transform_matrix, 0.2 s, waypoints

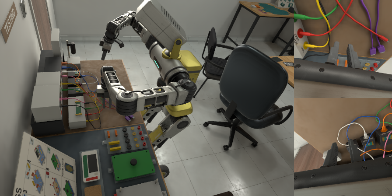R 350 -301 180, 25 -7 -97, 27 96 0, 27. L 382 31 71, 4 24 -97, -99 14 -1, 21. Base. Camera 523 797 902, -32 -65 -69, -94 30 15
right matrix: -0.932 0.268 0.245 0.350 0.259 0.964 -0.068 -0.301 -0.255 0.000 -0.967 0.180; gripper: 0.027
left matrix: -0.133 -0.990 0.039 0.382 -0.961 0.139 0.238 0.031 -0.241 -0.005 -0.970 0.071; gripper: 0.021
base: 0.000 0.000 0.000

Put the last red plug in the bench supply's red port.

right matrix: -0.933 0.262 0.249 0.350 0.253 0.965 -0.067 -0.300 -0.258 0.000 -0.966 0.180
left matrix: 0.367 -0.925 -0.100 0.341 -0.891 -0.381 0.249 0.034 -0.268 -0.002 -0.963 0.071
